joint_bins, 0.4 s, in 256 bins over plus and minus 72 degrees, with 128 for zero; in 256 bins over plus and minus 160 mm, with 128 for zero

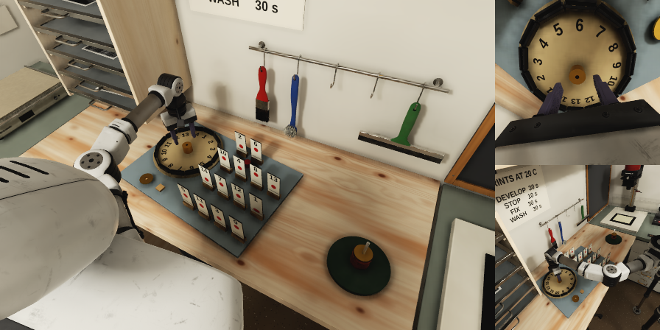R joints -56 97 91 64 84 92 123, 832 262 86, 0 0 -100, -75 66 0, 58. Torso joints 646. Base. Camera 119 -261 844, 63 25 -74, 31 -95 -5

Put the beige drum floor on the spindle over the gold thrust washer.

128 127 128 128 128 127 128 135 128 128 128 128
